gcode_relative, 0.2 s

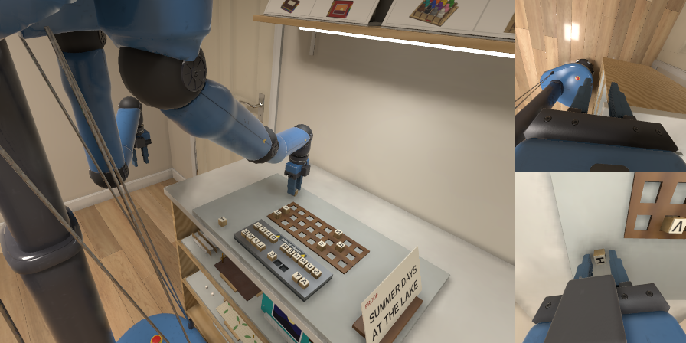R 642 -20 881, 0 0 -100, -98 -20 0, 34. L 249 459 919, 0 0 -100, 100 0 0, 34. Base. Camera -104 -613 1502, 59 63 -51, 75 -66 4

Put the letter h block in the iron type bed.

T1 G91 G1 X-0.3 Y0.0 Z0.3 A0.0 B0.0 C0.0 S0.0
